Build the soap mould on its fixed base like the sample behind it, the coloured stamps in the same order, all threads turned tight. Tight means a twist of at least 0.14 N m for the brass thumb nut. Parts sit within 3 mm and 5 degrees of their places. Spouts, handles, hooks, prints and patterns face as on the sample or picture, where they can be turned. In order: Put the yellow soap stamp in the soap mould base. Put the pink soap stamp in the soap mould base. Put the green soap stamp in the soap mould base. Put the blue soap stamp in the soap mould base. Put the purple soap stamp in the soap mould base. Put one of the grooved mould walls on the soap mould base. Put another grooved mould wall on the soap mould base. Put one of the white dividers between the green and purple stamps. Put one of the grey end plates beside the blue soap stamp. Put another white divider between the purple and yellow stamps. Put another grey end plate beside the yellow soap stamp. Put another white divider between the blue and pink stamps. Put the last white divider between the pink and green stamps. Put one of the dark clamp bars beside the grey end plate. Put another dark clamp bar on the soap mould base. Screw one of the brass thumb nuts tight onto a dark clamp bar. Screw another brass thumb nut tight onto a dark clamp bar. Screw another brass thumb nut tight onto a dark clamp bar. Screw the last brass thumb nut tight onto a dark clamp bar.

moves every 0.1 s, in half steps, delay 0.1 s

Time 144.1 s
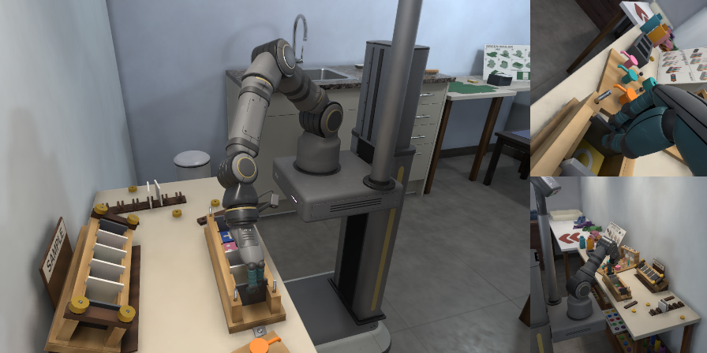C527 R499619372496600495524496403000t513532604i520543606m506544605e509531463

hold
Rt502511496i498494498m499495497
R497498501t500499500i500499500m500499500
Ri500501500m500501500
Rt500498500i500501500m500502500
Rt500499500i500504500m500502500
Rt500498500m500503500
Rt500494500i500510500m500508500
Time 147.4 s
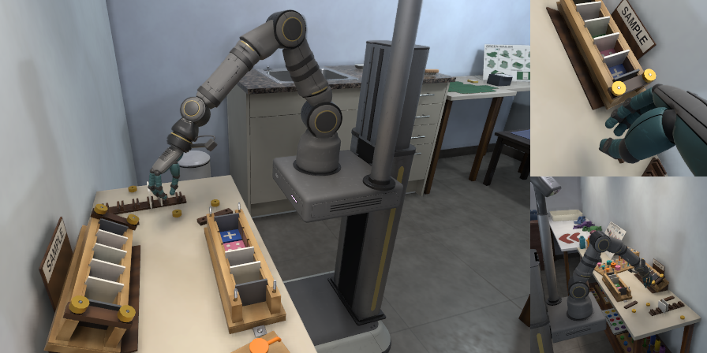C527 R439608445499600498423498436013t513527605i520552606m505553606e516516491

R416512606501546498500
R419516603503544499500
R429516587503538499500
R444518567502530501500
R466516543502520501500
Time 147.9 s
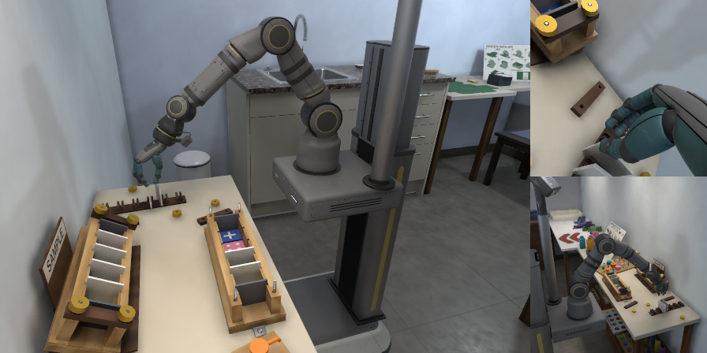C527 R423612465500600499408500462013t513527605i520552606m505553606e509519490

hold
R494504511
hold
hold
hold
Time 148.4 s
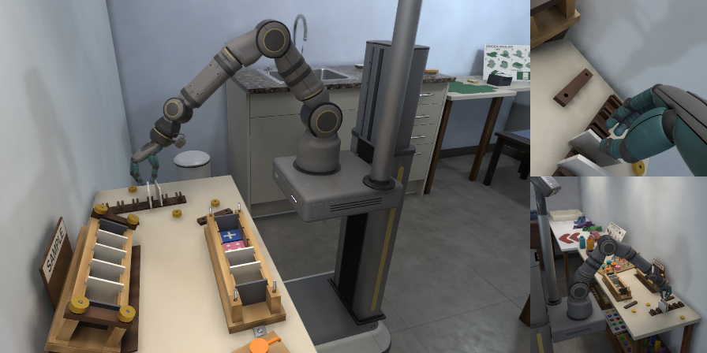C527 R421613468499600500406499466013t513527605i520552606m505553606e508520490

hold
hold
R501500498
hold
R501502498
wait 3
R500512500
